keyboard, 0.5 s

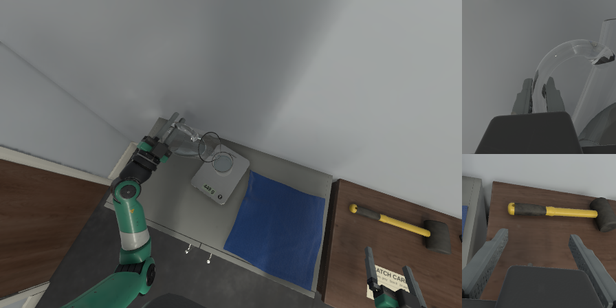R 446 537 -120, 51 57 65, 85 -21 -49, 80. L -165 427 283, 46 0 89, 57 76 -30, 14. Base. Head 20 69. Camera 1525, 0 93 36, 100 0 0

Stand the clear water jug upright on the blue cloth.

L> a12 f5 s50 k9 e3 l15 x14
